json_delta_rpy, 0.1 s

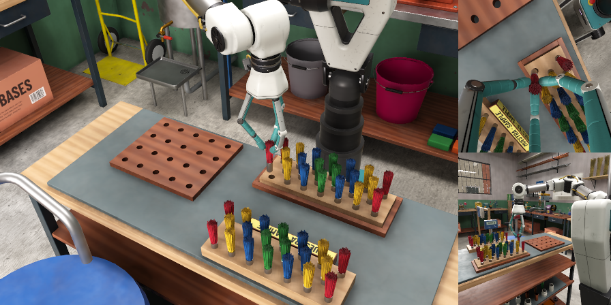R 532 -21 983, -1 2 -100, -43 90 2, 14, tips 0 -13 198, 12 7 199, -12 7 199. Base. Camera 1303 337 1659, -66 -40 -63, -47 88 -6

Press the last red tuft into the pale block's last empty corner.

{"arm": {"grip": 0.07}}
